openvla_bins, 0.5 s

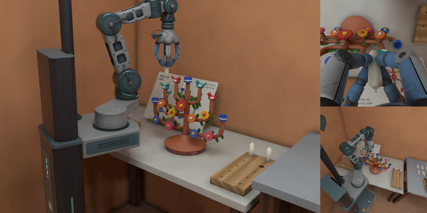R 32 -207 1655, -2 96 29, -9 -29 95, 15, tips 0 -16 157, 17 0 157, 0 18 157, -17 0 157. Base. Camera 712, 2 -95 -30

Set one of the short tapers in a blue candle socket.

92 155 197 128 128 128 1 128 128 128 128 128 128 128 128 128 128 128 128 128 128 128
